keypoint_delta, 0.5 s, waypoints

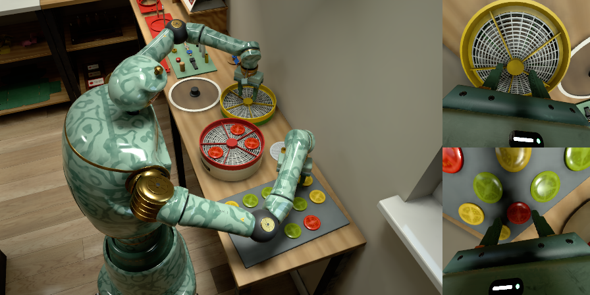R 241 1056 779, 0 100 1, -98 -1 19, 63. L 110 1024 1207, 1 100 -1, -88 1 47, 54. Base. Camera 1107, 0 75 67, 100 0 0

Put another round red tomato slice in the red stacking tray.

R496525504500500500500501500 L500500500 B500500500
